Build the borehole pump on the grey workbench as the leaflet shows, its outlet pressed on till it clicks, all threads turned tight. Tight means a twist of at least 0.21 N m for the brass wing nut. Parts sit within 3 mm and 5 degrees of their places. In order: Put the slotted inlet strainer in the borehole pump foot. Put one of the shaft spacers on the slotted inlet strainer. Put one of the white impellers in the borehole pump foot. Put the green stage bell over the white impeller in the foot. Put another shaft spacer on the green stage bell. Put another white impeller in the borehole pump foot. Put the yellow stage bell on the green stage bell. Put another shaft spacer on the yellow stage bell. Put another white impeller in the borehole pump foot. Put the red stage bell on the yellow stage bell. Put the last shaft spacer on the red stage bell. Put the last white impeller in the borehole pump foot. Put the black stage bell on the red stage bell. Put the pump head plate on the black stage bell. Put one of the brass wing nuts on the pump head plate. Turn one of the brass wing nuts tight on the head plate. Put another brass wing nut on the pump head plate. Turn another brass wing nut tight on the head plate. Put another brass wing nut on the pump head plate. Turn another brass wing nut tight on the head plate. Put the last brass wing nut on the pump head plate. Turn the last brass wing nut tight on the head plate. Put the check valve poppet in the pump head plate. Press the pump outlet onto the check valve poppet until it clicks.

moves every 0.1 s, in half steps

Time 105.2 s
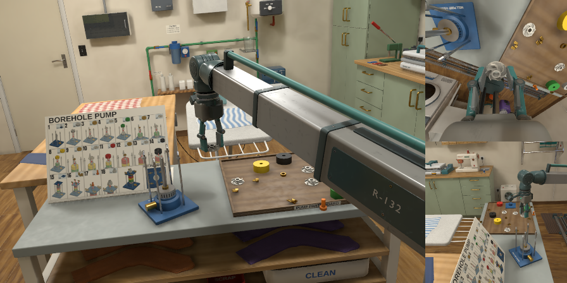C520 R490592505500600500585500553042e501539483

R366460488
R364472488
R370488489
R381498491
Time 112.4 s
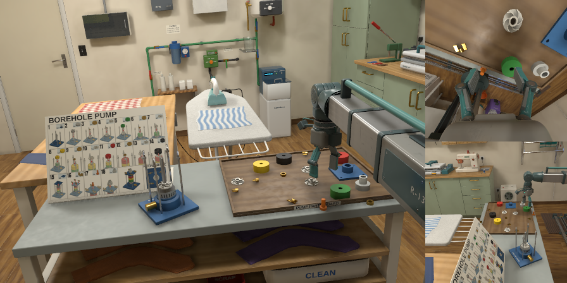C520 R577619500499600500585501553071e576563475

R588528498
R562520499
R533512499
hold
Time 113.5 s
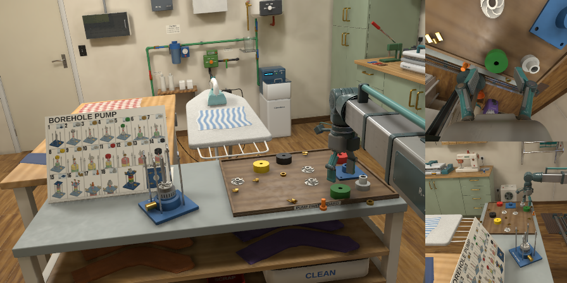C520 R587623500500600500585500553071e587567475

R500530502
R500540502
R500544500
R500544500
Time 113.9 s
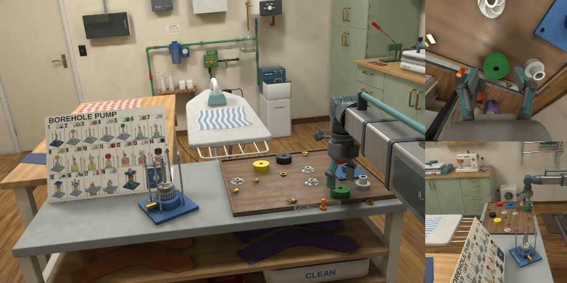C520 R587630500500600500585500553071e587572475

R500536500
R500528500
R500518500
R500510500
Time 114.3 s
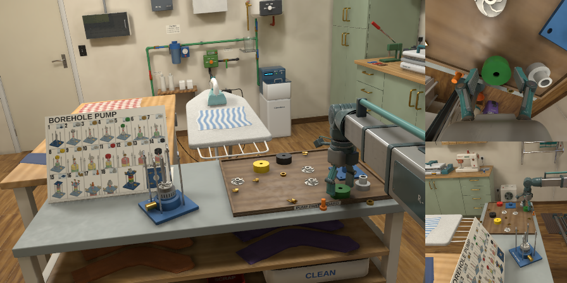C520 R587634500500600500585500553071e587576475

hold
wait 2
R500500500500500500482
hold
hold
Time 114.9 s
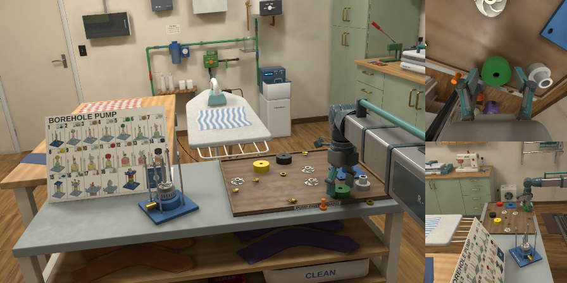C520 R587635500500600500585500553068e587577475

hold
hold
hold
R500500500500500500494
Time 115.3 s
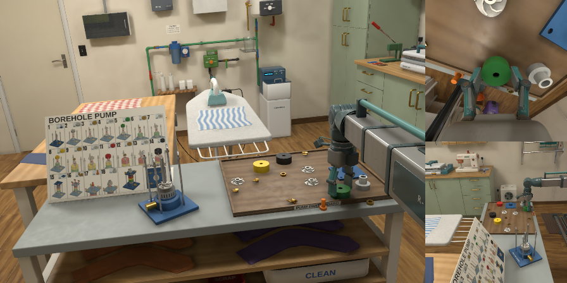C520 R587635500500600500585500553057e587577475

hold
hold
R500488500
R500472500
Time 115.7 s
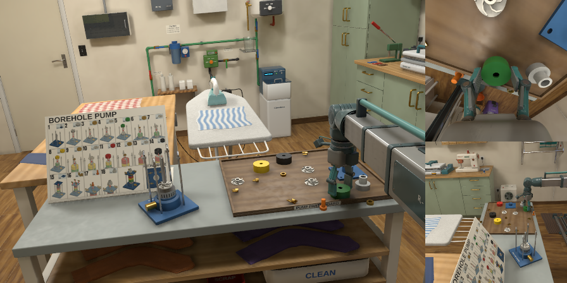C520 R587634500500600500585500553057e587576475

R496442499
R486418499
R461404500
R432402502
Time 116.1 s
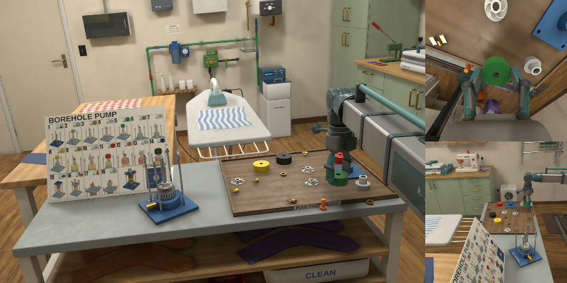C520 R584621500500600500585500553057e585566475

R402418502
R383436502
R373452502
R369456501
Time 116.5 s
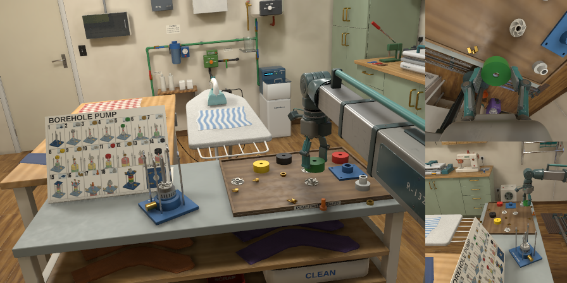C520 R565610501500600500585500553057e570556475

R367458501
R367458501
R367458501
R367458501
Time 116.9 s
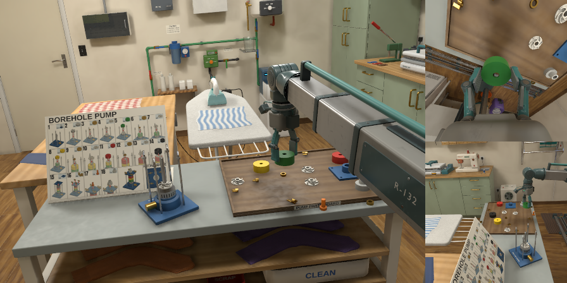C520 R545603501500600500585500553057e550550476

R367458501
R369458503
R369456503
R369458501
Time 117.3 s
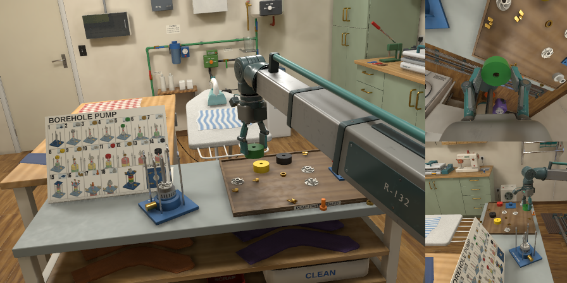C520 R523596501500600500585500553057e531543478

R367458501
R367458501
R367458501
R367460501
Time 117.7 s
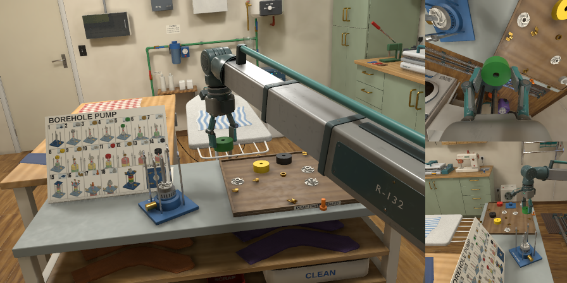C520 R498588501500600500585500553057e511537479

R367466502
R365472502
R365482502
R365490502500498500500
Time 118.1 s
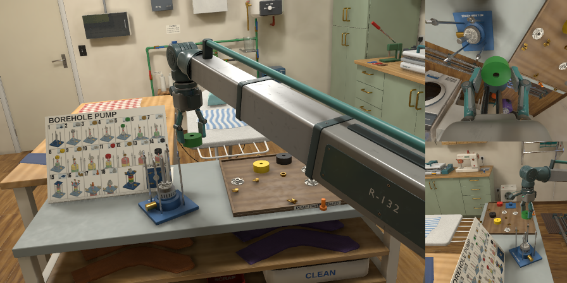C520 R476584502500600500585500553057e491532481

R371498501
R383502502
R410504501
R436504501
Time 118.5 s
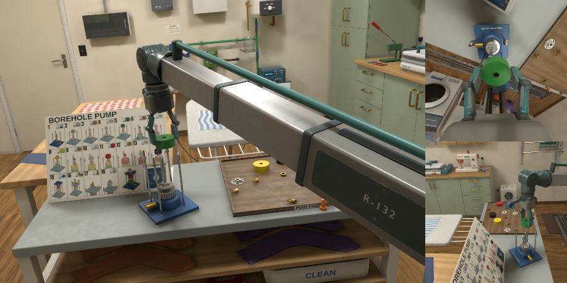C520 R459584502501600500584499554057e473532482

R465504499
hold
R496500499
hold
hold
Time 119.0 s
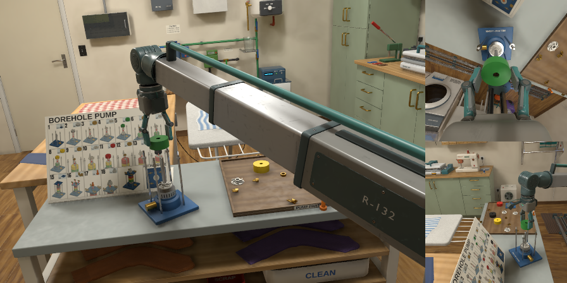C520 R454585502500600500584500554057e469532482

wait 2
R500510500
R500524500
R500546500
R500560500
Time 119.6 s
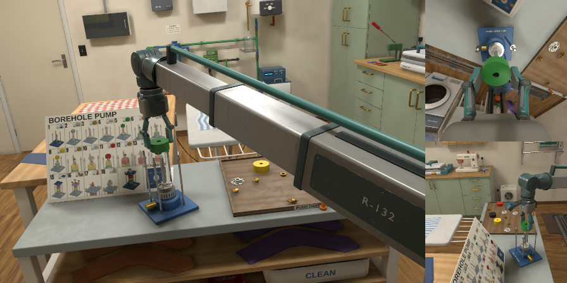C520 R454587502500600500584500554057e469535482

R500564500
R500558500
R502546500
R502534500
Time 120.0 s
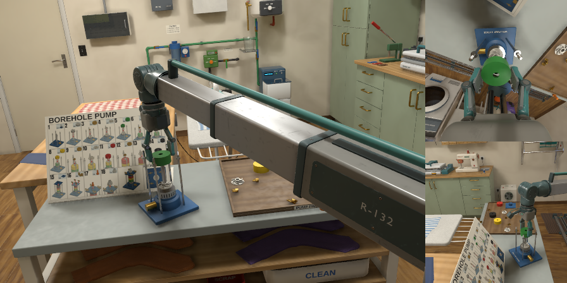C520 R454598502500600500584500554057e469544482

R500536500
R500546500
R500564500
R500574500
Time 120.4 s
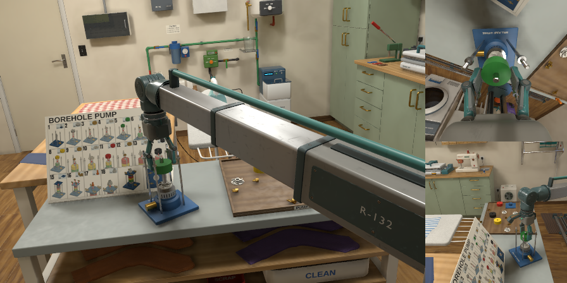C520 R455605502500600500584500554057e469551482

R500576500
R500568500
R500550500
R500534500
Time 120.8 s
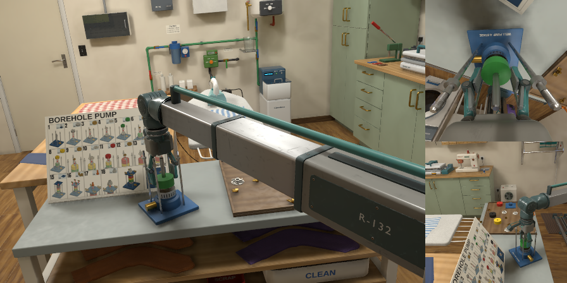C520 R455617502500600500584500554057e469561482

R500518500
hold
R500502500
hold
hold
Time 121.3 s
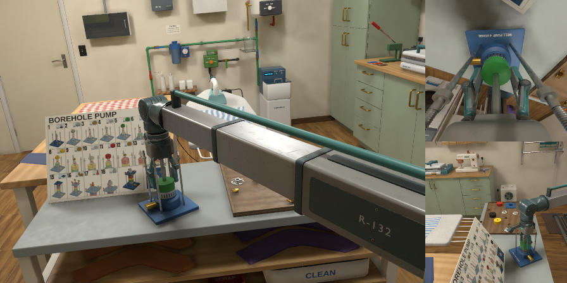C520 R455619502500600500584500554057e469563482

R500500500500500500510
hold
hold
hold
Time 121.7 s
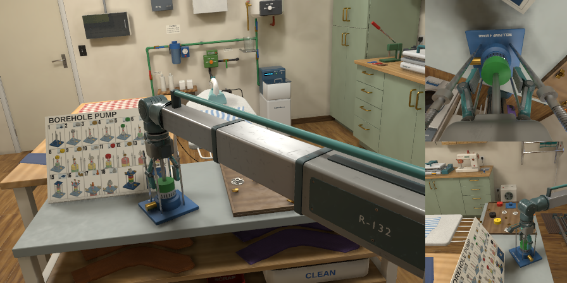C520 R455619502500600500584500554067e469563482

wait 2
R500488500
R500472500
R500440500
R500412500
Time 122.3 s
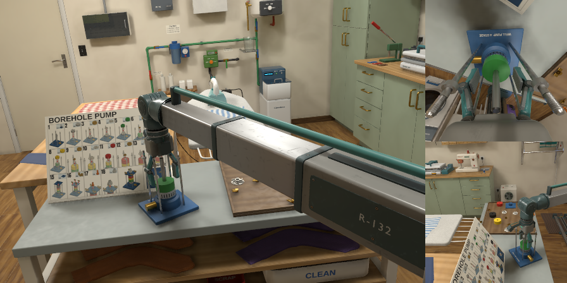C520 R455617502500600500584500554067e469560482

R500386500
R504374501
R525378509
R553394521
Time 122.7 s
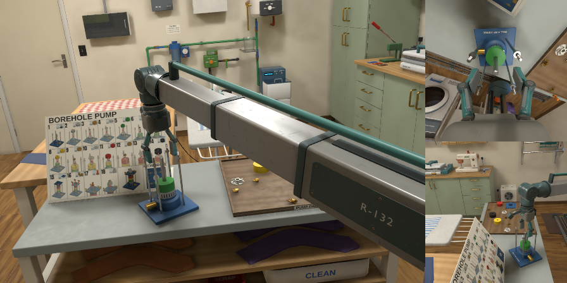C520 R455596503500600500584500554067e470542482

R587430535
R609468546
R622498550
R626518551
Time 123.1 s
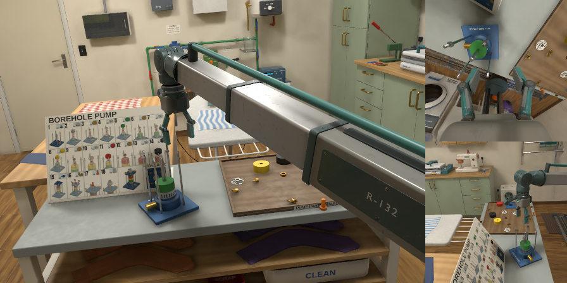C520 R471587509500600500584500554067e484535488

R624534551
R623546548
R618554550
R619560548
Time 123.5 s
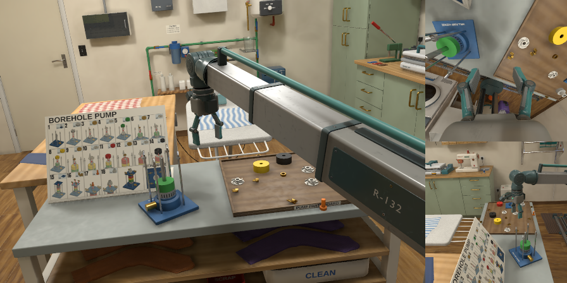C520 R492594517500600500584500554067e503540495

R617562547
R617562547
R615562547
R617562547
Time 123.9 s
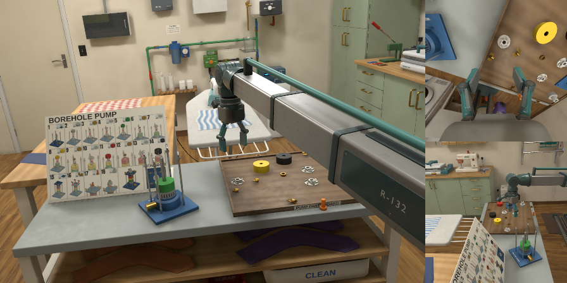C520 R511604525500600500584500554067e520550502

R617562547
R617562547
R615562547
R615562547
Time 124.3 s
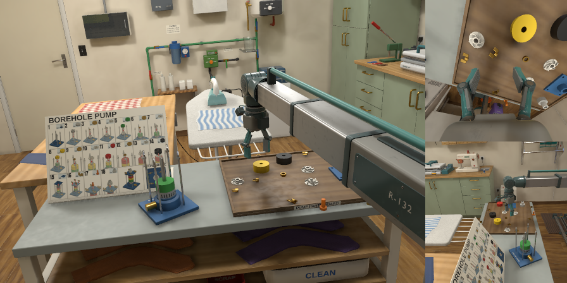C520 R531614533500600500584500554067e537559509

R609558545
R598552541
R575540530
R553528521
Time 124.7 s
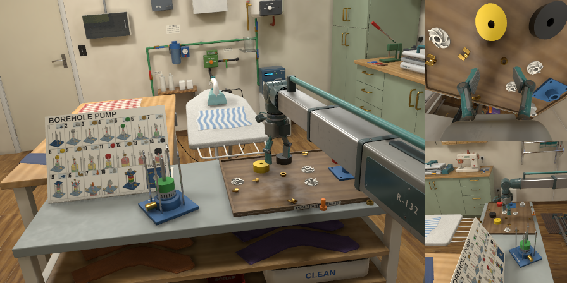C520 R548624540500600500584500554067e552567515

R529514510
R513506505
hold
hold
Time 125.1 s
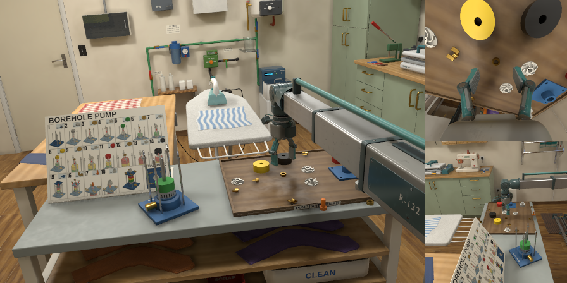C520 R551625541500600500584500554067e555569516

hold
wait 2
R500512500500500500466
R500526500
R500544502
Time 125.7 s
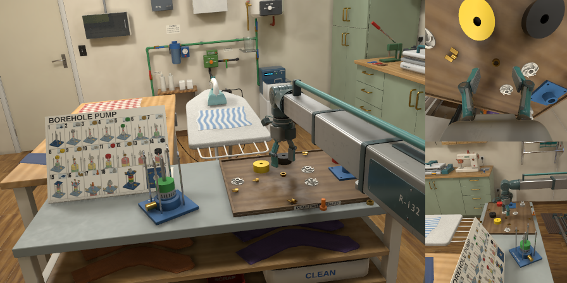C520 R551628541500600500584500554060e555570516

R500554502
R500552500
R500542500
R500526500
